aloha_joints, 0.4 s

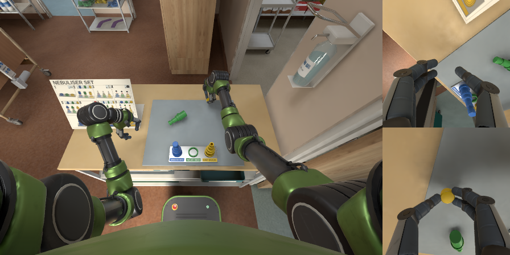R joints -8 39 55 13 -57 159, 745 -111 892, -2 -1 -100, -90 -43 3, 19, tips 0 -18 144, 12 19 146, -12 18 146. L joints 21 2 127 37 -105 133, 453 292 990, -1 0 -100, 72 -70 0, 33, tips 0 26 145, 12 -25 147, -12 -25 146. Torso joints 663. Base. Head 0 60. Camera 102 1 1652, 49 0 -87, 0 -100 0
[0.360, 0.033, 2.209, 0.648, -1.838, 2.320, 0.26, 0.000, 0.026, 0.145, 0.012, -0.025, 0.147, -0.012, -0.025, 0.146, -0.135, 0.678, 0.952, 0.229, -0.990, 2.769, 0.15, 0.000, -0.018, 0.144, 0.012, 0.019, 0.146, -0.012, 0.018, 0.146, 0.663, 0.000, 0.000, 0.000, 0.000, 1.050]

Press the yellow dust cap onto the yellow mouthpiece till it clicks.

[0.359, 0.034, 2.209, 0.648, -1.838, 2.320, 0.27, 0.000, 0.026, 0.145, 0.012, -0.025, 0.147, -0.012, -0.025, 0.147, -0.157, 0.444, 1.539, 0.218, -1.351, 2.810, 0.03, 0.000, -0.008, 0.141, 0.012, 0.009, 0.144, -0.012, 0.010, 0.143, 0.663, 0.000, 0.000, 0.000, -0.002, 1.050]
